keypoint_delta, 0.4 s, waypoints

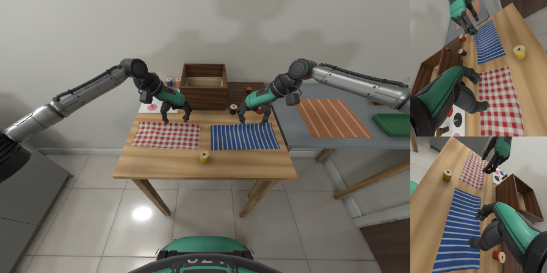R 178 415 404, 11 99 -4, -94 11 32, 54, tips 15 12 124, 24 81 126, 6 81 125, -10 40 66, -22 39 59. L -110 416 414, -10 99 -4, -94 -11 -32, 54, tips 15 -12 125, 23 -81 126, 7 -81 126, -10 -40 66, -21 -39 60. Base. Head 0 45. Camera 500, 0 78 62, 100 0 0

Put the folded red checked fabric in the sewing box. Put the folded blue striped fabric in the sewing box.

R491510486488509526470495485t500500500i501500500m500501500r500500500l500500500 L452508488521508528520495485t500500500i500500500m500500500r500500500l500500499 B500500499 E498495
